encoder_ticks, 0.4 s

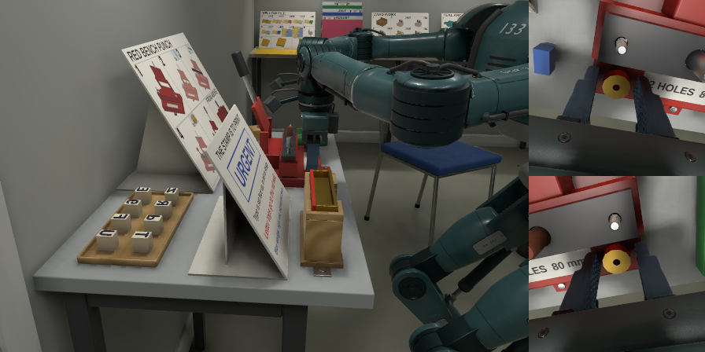R joints 84 26 -84 95 -95 94 68, 462 -74 814, 0 0 -100, 1 -100 0, 36. L joints 84 28 -84 97 -95 94 69, 460 84 814, 0 0 -100, 0 -100 0, 36. Torso joints 259. Base. Camera 489 893 1126, 8 -92 -38, -100 -9 1
3003,2343,1089,3133,964,3112,2825,36,2999,2364,1093,3148,966,3112,2828,36,259,0,0,2048

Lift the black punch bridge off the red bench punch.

3018,2349,1100,3144,975,3123,2823,36,3015,2365,1104,3151,978,3125,2808,36,259,0,0,2048
